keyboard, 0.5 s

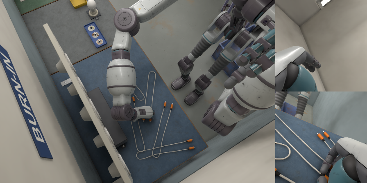R 57 1222 306, 1 100 0, 99 -1 14, 0, tips 24 45 133, 27 72 135, 9 54 93. L 205 375 179, -79 27 -55, 22 96 15, 119, tips 21 14 152, 30 -130 154, 6 -130 154. Base. Camera 2021, 2 94 35, 100 -2 0

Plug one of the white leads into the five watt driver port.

R> thumb 3 24 -16 index 5 -23 -15 middle 0 0 -5
